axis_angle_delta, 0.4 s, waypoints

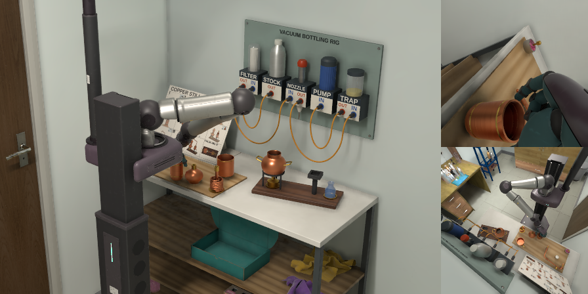R 382 160 90, 38 6 -92, -15 99 0, 51, tips 15 2 125, 15 91 126, 7 44 74, -10 40 66, -21 39 60. Base. Camera -1631 -1690 1354, 72 57 -40, 63 -78 1

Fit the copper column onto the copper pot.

position: 0.0 0.0 0.0; gripper: 4.2; thumb: 0.0 0.5 0.0; index: 0.0 -0.7 0.0; middle: 0.0 0.0 0.0; ring: 0.0 0.0 -0.1; little: 0.0 0.0 0.0
base: 0.0 0.0 0.0
